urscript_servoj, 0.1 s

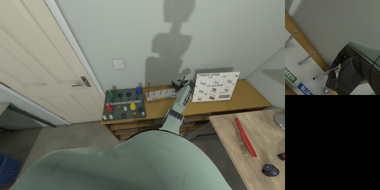R joints 9 40 53 33 -58 -65, 842 -12 102, 26 -5 -96, 71 69 16, 0, tips 23 42 129, 25 63 131, 8 54 76, -13 52 68. Torso joints 744. Base. Head 24 54. Camera 97 30 865, 54 24 -81, 41 -91 0
servoj([0.1564, 0.7053, 0.9303, 0.5811, -1.0179, -1.1389])
rq_move(255)
set_thumb([0.023, 0.042, 0.129])
set_index([0.025, 0.063, 0.131])
set_middle([0.008, 0.054, 0.076])
set_ring([-0.013, 0.052, 0.068])
set_torso([0.744])
set_base([0.000, 0.000, 0.0000])
set_head([0.4203, 0.9374])

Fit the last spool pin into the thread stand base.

servoj([0.1557, 0.7203, 0.9055, 0.5753, -1.0259, -1.1320])
set_thumb([0.024, 0.048, 0.126])
set_index([0.026, 0.058, 0.128])
set_base([0.000, 0.000, -0.0003])
